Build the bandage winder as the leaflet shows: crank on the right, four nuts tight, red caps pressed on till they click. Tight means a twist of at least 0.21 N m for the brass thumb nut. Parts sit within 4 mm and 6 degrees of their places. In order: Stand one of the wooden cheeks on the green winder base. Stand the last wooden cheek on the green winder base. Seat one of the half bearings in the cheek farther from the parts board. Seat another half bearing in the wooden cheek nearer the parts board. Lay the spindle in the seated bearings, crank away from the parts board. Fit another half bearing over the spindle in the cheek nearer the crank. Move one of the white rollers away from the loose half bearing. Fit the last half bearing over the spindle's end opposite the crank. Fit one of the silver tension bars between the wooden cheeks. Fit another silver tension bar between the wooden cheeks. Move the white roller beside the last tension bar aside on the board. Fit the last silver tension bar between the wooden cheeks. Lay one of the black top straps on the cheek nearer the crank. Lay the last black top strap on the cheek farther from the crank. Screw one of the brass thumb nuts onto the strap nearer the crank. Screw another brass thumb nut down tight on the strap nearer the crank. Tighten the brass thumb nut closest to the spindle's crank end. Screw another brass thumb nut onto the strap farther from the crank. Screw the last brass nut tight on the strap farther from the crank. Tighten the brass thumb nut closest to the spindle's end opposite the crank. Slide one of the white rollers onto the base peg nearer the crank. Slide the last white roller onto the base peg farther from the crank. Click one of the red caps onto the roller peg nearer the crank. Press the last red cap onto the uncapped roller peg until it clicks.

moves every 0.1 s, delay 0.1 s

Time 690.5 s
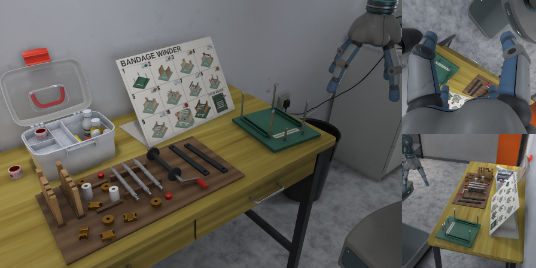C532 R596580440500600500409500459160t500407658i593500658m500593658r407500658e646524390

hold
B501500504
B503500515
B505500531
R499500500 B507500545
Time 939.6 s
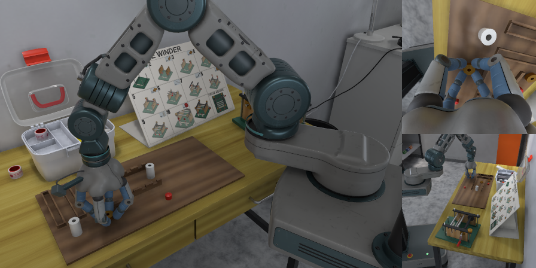C532 R443647397500600500492500600022t500480657i520500657m500521657r479500657e488527401

R523489519500491500500t500504498i495500498m500493497r506500498
R534491526500487500500
R542490532500483500500
R547489535500480499500
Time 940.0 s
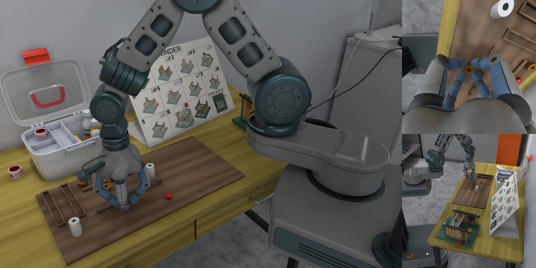C532 R454642406499600500476500597022t500480657i521500657m500521657r479500657e496521406

R548489537500478499500
R548489537500477499500
R548489537500475499500
R549489536500474499500e546490527
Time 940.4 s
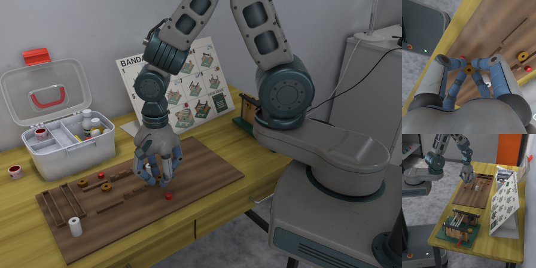C532 R475638422499600500446500584022t500480657i521500657m500521657r479500657e513513417

R548489536500473499500e551493530
R549489537500472499500e554495529
R548489537500471500500e556497526
R548489536500470500500e556498521
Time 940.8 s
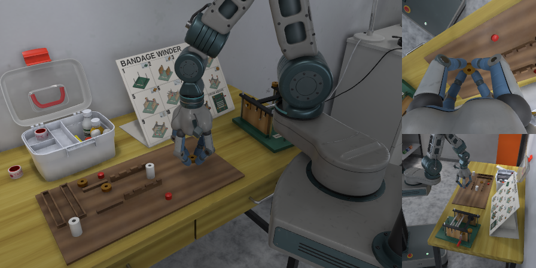C532 R493634436500600500419500559022t500480657i521500657m500521657r479500657e535509429

R549489537500470499500e555499516
R548489537500470499500e553500512
R548489537500470499500e548499507
R549489537500470500500e544498504
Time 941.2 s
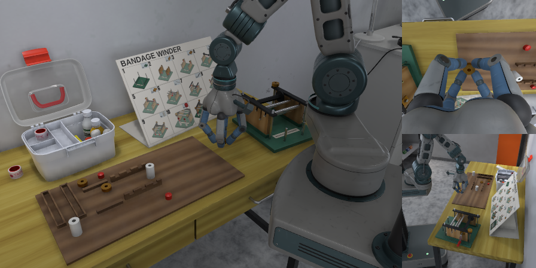C532 R516628453500600500401500513022t500480657i521500657m500521657r479500657e559509436

R548489537500470500500e541498501
R548489537500470499500e535499500
R548489537500471499500
R548489536500472500500
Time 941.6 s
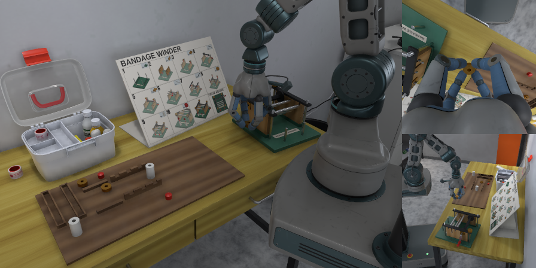C532 R537623469500600499405500468022t500480657i521500657m500521657r479500657e577508437

R548489536501473500500
R548489536501473499500
R547489537501474499500
R548489537500476500500
